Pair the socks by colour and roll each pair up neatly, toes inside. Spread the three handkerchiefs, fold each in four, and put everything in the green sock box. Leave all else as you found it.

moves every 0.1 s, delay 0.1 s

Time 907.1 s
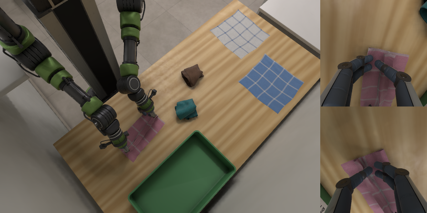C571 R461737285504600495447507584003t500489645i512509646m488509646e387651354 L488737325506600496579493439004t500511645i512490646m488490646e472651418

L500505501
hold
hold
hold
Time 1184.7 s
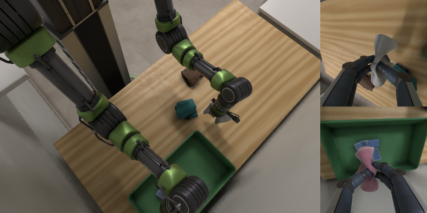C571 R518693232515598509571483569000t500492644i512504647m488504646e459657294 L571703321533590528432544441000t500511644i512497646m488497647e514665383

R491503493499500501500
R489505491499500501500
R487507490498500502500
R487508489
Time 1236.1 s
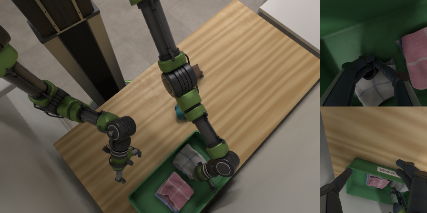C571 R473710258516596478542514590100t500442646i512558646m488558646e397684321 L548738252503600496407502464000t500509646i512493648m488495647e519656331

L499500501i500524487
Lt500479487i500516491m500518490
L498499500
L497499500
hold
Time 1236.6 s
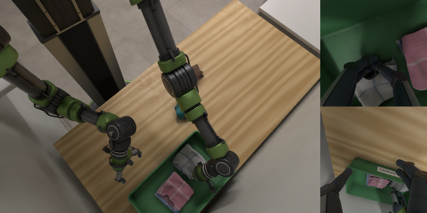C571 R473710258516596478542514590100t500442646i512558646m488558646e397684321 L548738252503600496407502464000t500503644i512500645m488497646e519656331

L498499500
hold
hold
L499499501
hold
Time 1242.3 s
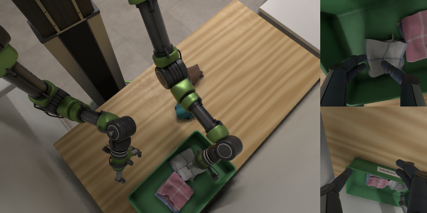C571 R473710258516596478542514590100t500442646i512558646m488558646e397684321 L546725265500600497409498458032t500525645i512476646m488476647e513669345

hold
hold
hold
L501502501500499501500t500496500i500504500m500504500
L502505502t500497499i500502499m500503499
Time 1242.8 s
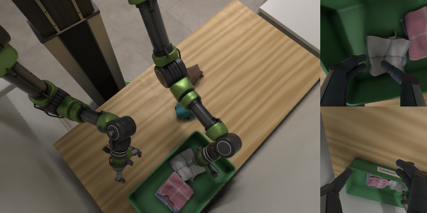C571 R473710258516596478542514590100t500442646i512558646m488558646e397684321 L546726267499600498409499458032t500525645i512477646m488476647e513670347

L503509503501497501500t500489497i500509498m500509498
L504511503501497501500t500498500i500501500m500502500
L503514503501497501500t500492498i500506499m500507499
L502515502500498501500t500503502i500498501m500498501
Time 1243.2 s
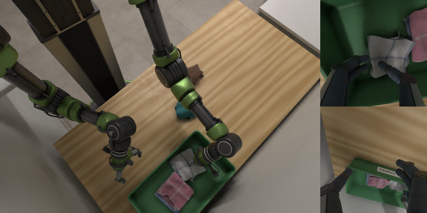C571 R473710258516596478542514590100t500442646i512558646m488558646e397684321 L547729267498600499411498455019t500518644i512482646m488482646e514669347

L500516502
L500515501
L499512501
L499509500
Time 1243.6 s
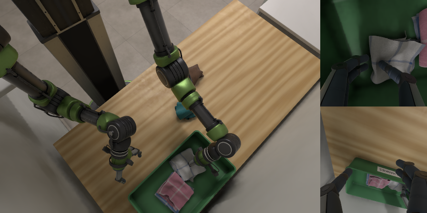C571 R473710258516596478542514590100t500442646i512558646m488558646e397684321 L548735268497600499411497454022t500520646i512481646m488481646e515669346

L499505500
hold
hold
hold
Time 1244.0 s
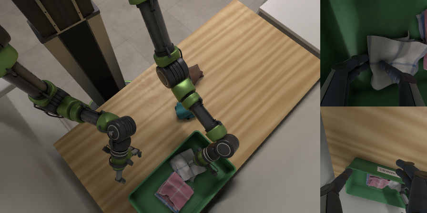C571 R473710258516596478542514590100t500442646i512558646m488558646e397684321 L548737268497600499411497454023t500520646i512480646m488481647e515668346

hold
L499500501
L499502501
L499503501
L499504501
L500503500
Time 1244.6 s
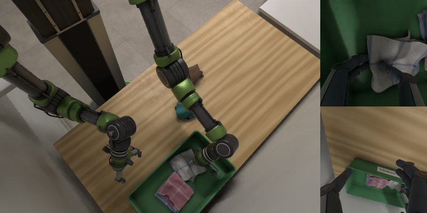C571 R473710258516596478542514590100t500442646i512558646m488558646e397684321 L547738268497600499411497454023t500520646i512480646m488481647e515668346

L499503501
L499504501
hold
hold
hold
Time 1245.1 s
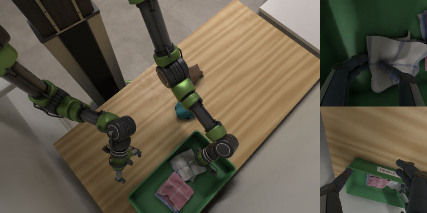C571 R473710258516596478542514590100t500442646i512558646m488558646e397684321 L547738268497600498411497454022t500520645i512480646m488481646e515668346

L499503501t500496500i500504500m500504500
L499503501501500501500
L498503500t500496500i500504500m500504500
L497503500t500496500i500504500m500504500
L496503500500500501500t500496500i500504500m500504500
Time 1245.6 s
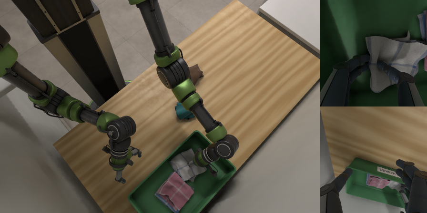C571 R473710258516596478542514590100t500442646i512558646m488558646e397684321 L547738267496600499411496454014t500516645i512484646m488485646e515668345

L495503500t500496500m500504500
L495503500499500501500t500496500i500504500m500504500
L495503500t500496501i500504501m500504501
L496503500499500502500t500497501i500504501m500504501
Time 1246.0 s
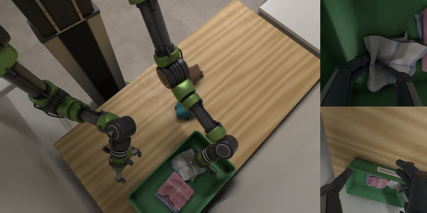C571 R473710258516596478542514590100t500442646i512558646m488558646e397684321 L546738267496600498411495454005t500511645i512488646m488489646e515668345

L496503500t500496500i500504500m500504500
L497503501499500502500t500495500i500506500m500506500
L497503501t500495500m500506500
Lt500500499i500506500m500506500
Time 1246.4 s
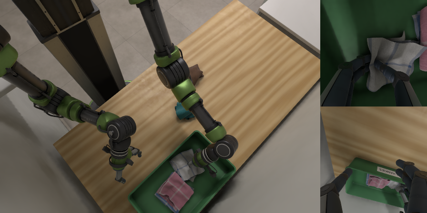C571 R473710258516596478542514590100t500442646i512558646m488558646e397684321 L546738266494600497412493454001t500509646i512490647m488491647e515668345

Lt500500499i500507499m500505499
Li500508499m500502499
Lt500494498i500505498m500505498
Lt500484492i500511494m500512494
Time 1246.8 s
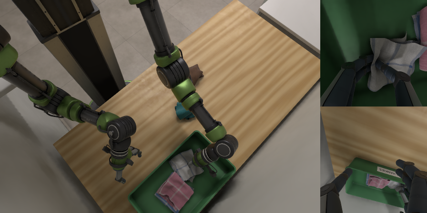C571 R473710258516596478542514590100t500442646i512558646m488558646e397684321 L546738266494600497412493454000t500511646i512495648m488494647e515668345

Lt500476486i500517490m500519490
Lt500473485i500520489m500521489
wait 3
L498500501501500500500
L497498501502500499500
L497495501502501497500
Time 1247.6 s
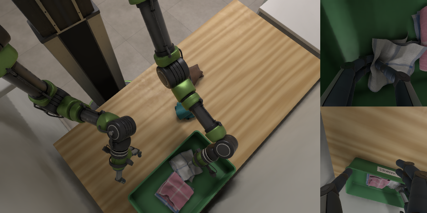C571 R473710258516596478542514590100t500442646i512558646m488558646e397684321 L545738266494600497412493454000t500510645i512494647m488494647e515668345

L498492500502501496500
L498489500502500496500
L498487500502500496500
L498487500
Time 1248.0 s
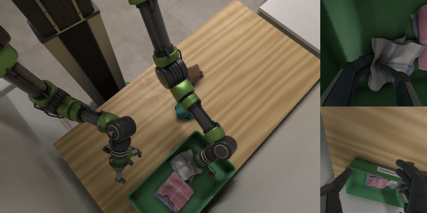C571 R473710258516596478542514590100t500442646i512558646m488558646e397684321 L545736266497600499411497454000t500509645i512494647m488494647e514669345

L498488500500500498500
L497488499
L497488499499499500500
L497488499499499500500
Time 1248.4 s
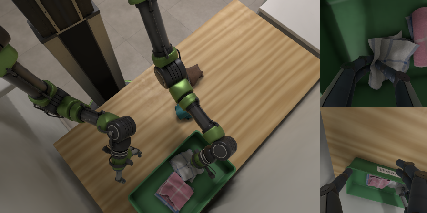C571 R473710258516596478542514590100t500442646i512558646m488558646e397684321 L544732266500600500411500454000t500509645i512494647m488494647e512669346

L497489499
L497491499
L498493500
L499495500
